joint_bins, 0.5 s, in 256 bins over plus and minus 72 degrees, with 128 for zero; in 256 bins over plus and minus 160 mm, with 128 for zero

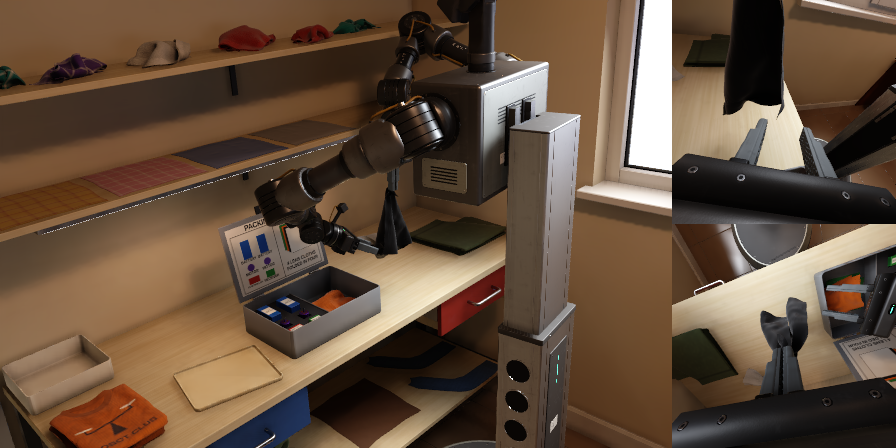R joints 114 9 -125 129 -54 -3 35, 404 -119 1133, 8 -2 -100, 22 98 0, 2. L joints 61 23 -99 80 -38 32 28, 414 -2 973, -40 -77 -50, -88 47 -2, 44. Torso joints 938. Base. Camera -684 1385 1746, 62 -70 -36, -77 -64 -7

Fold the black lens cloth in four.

128 128 128 128 128 128 128 5 125 125 129 119 130 141 125 102 128 128 128 128
